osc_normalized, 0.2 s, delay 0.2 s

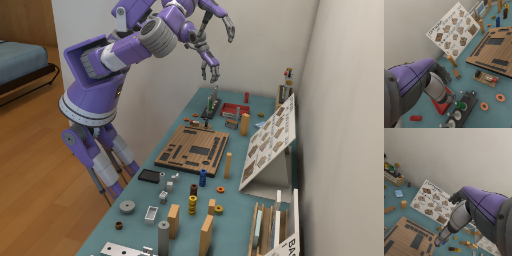R 462 -26 1305, 0 0 -100, 100 0 0, 96, tips 15 -12 123, 21 106 124, 4 106 125, -13 107 122. L 380 328 1014, 0 0 -100, -91 42 0, 34, tips 15 -22 125, 24 -71 125, 6 -72 126, -10 -40 66. Base. Camera 688 -1196 1552, -21 86 -47, 96 27 6

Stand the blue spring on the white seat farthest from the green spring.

[0.000, 0.000, 0.000, 0.000, 0.000, 0.000, -1.00, 0.000, 0.000, 0.000, 0.000, 0.000, 0.000, 0.000, 0.000, 0.000, 0.000, 0.000, 0.000, 0.016, -0.064, -0.010, 0.000, 0.000, 0.000, 0.25, 0.000, 0.006, 0.000, 0.000, 0.000, 0.000, 0.000, -0.007, 0.000, 0.000, 0.000, 0.000, 0.000, 0.000, 0.000]
